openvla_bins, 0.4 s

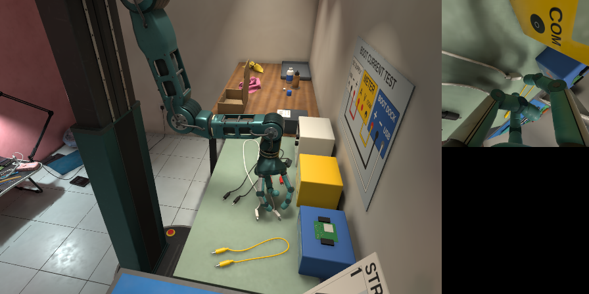R 164 177 820, 12 99 -6, 13 -7 -99, 37, tips 0 29 107, 22 13 152, -22 13 152. Base. Camera 629, -2 -84 -54

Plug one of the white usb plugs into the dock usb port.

127 137 130 128 101 111 63 128 128 128 128 128 128 128 128 128 128 128 128
